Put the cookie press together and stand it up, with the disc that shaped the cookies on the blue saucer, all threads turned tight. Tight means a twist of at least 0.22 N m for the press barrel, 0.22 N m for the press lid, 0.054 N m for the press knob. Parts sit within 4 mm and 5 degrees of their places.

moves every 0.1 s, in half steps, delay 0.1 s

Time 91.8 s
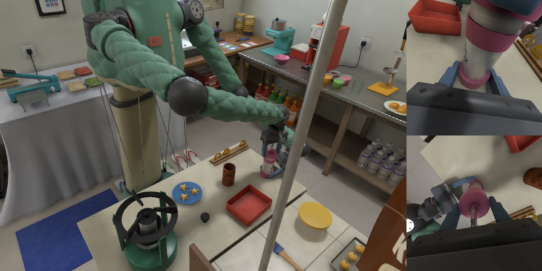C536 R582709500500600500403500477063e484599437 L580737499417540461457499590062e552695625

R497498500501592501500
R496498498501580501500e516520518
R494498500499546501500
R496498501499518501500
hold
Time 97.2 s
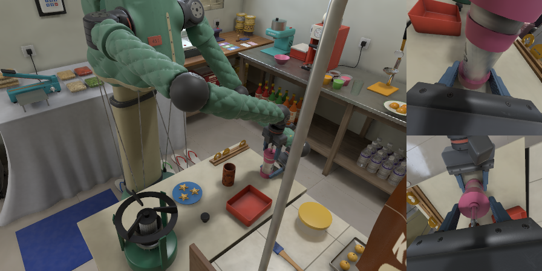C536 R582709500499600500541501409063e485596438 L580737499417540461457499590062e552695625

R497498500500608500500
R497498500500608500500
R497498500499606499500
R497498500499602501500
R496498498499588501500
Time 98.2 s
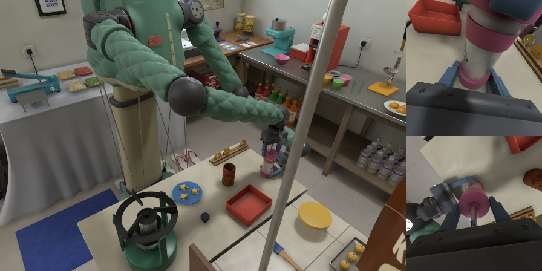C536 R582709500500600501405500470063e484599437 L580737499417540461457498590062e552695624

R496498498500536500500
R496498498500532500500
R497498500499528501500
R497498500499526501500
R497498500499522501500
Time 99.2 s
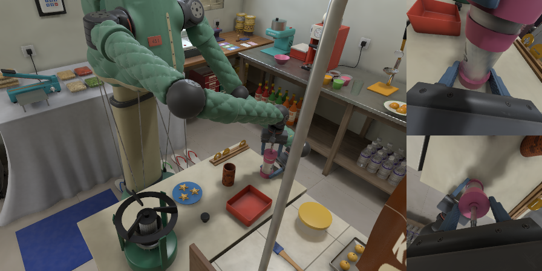C536 R582709500501600500401501512063e483601436 L580737499417540462458498591062e553695624

hold
hold
hold
hold
hold
R497484500 L496484498497500503500
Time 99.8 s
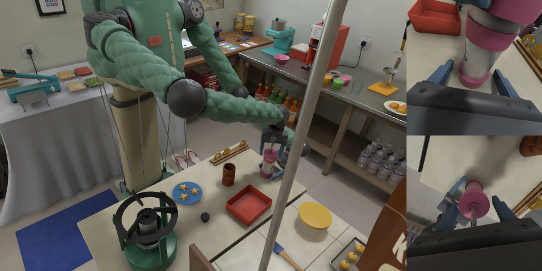C536 R582709500500600500401500513076e483601437 L580737499417540461457498590088e553695625

R497458500 L496458498494500508500
R493434495500496497500e506472500 L496436498492500515500
R487422485499488493500 L496426501490500519500
R476426468496476487500 L494426500489500521500
R458446441493458477500 L496424498489500521500
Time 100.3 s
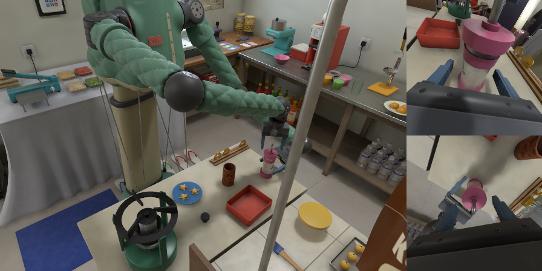C536 R581697499503600500400503509076e481592433 L579726499414530459457499590088e552695625

R443474425489444472500 L494426497490502519500
R430502413483434475500e416486446 L496426498490502519500e499500469
R422524414478430482500e427492458 L499430499489500518500
R418534418476430492500e437492466 L499438501491500517500
R415540423477432502500e446494473 L499454501495500512500
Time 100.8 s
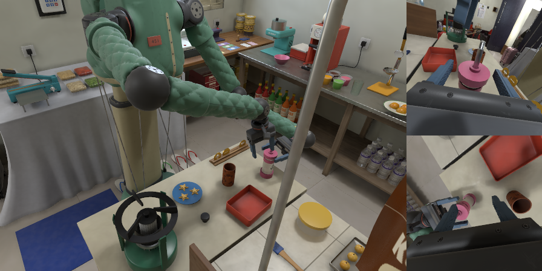C536 R566693479525597495412520457076e457583417 L579706499410510458457500590088e550696624

R412542429477434510500e460488482 L499478501497500506500
R406542431479432516500e463488485 Le507490478
R400544431483432520500e447520480
R397544431486430523500e429544475
R400542434490430525500e433546479
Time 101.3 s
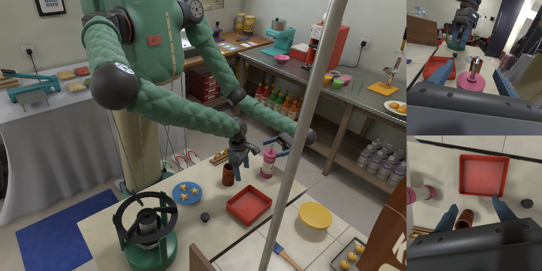C536 R541704459520598491456501410076e438580409 L579701499410504457457500590088e549697623

R403540434495428524500e437540484
R403542434499426523500
R407544436503430519500e452526492
R417542438505432514500e442542493
R431546447507444510500e445558496
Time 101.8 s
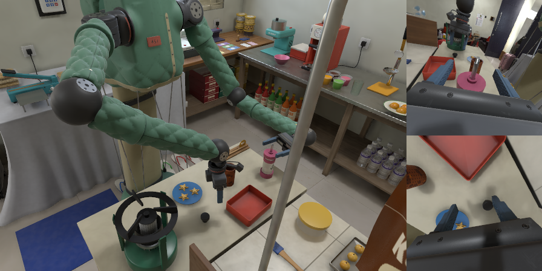C536 R516716441504600496523495403076e416587404 L579700499410504457457500590088e550697623

R452542465504462504500e472556501
R473532479501478501500e497536503
R489514494e517520504
R497502500
R499498501500500500500
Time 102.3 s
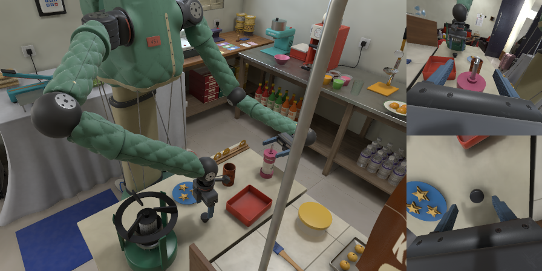C536 R505726432500600500552500415076e404596403 L579701499410504457457500590088e550697623

hold
hold
hold
R500516494500500500486 L497498500500500500460
R502534490 L497498500500500500460
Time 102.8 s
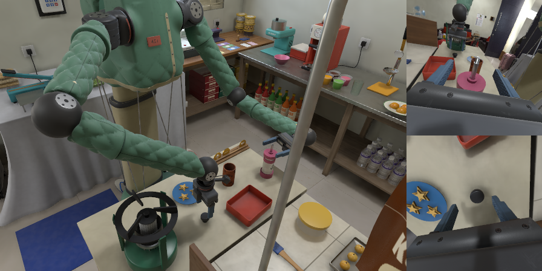C536 R505726432500600500552500415076e404596403 L579701499410504457457500591088e550697623

R500538492 L497498500500500500460
R499532496 L497498500500500500460
R497532497 L496498501500500500467
R496528501
R497516500
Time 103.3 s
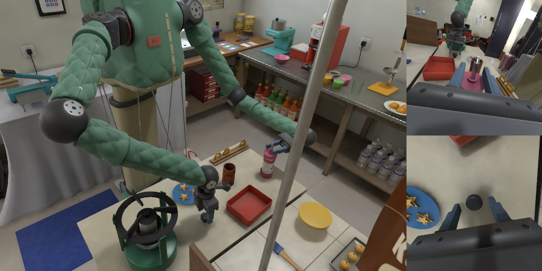C536 R506735430500600500552500415062e407602404 L579701499410503458457500591030e549697623

hold
hold
hold
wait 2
R497500500500500500467 L497498500500500500470
hold
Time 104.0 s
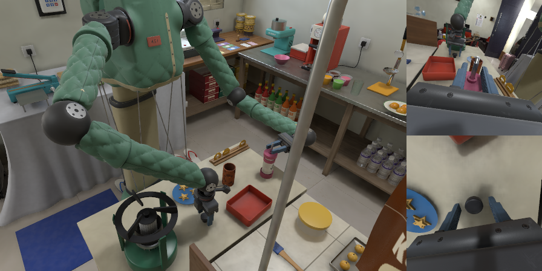C536 R506737430500600500552500415062e408603404 L579701499410503457457500591030e549697623

hold
hold
hold
hold
R496498501500500500490
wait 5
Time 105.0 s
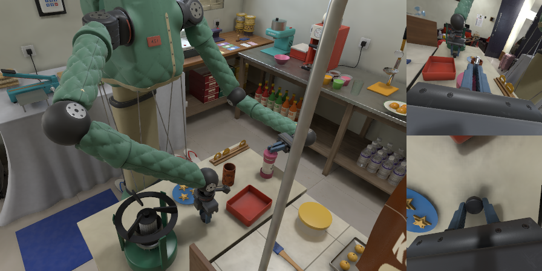C536 R505737431500600500552500415036e408603404 L579701499410503458457500591009e549697623

R500474503499498499500
R508448509497492497500e514474498
R530432527495474491500e533470500
R553430549489454485500e548472503
R570432566482442484500e570472507
